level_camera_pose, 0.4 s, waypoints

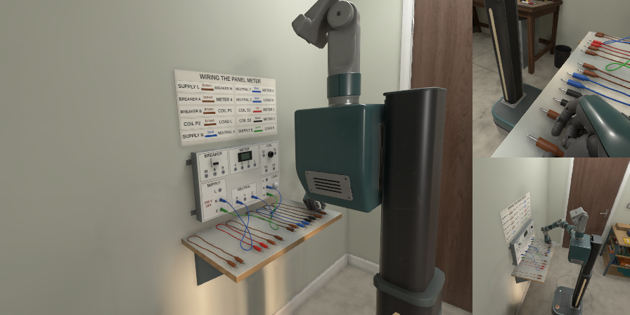R 392 461 1125, 38 86 -34, -66 0 -75, 11, tips 18 28 106, 18 66 108, 6 43 74, -10 40 66, -22 39 60. Base. Camera 474, -1 15 99, 100 6 0
R598615531538586466434500425011t500500500i500500500m500500500r500500500l500500500 B500500500

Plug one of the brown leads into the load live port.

R598620531538587468435500424008t500503500i500497500m500500501l501500500
